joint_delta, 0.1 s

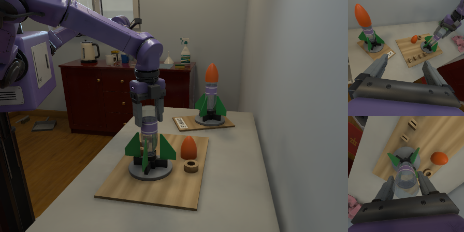R joints 151 41 15 101 -28 -75 106, 501 -343 183, 0 0 -100, 91 42 0, 61. L joints 125 59 68 118 103 43 -10, 516 82 310, 41 -68 -61, -81 -58 10, 94. Torso joints 744. Base. Camera 437 -1103 486, 17 92 -36, 98 -18 0

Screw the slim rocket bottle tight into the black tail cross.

R466570576499442435217500 L499501499500500499500500 B500500500
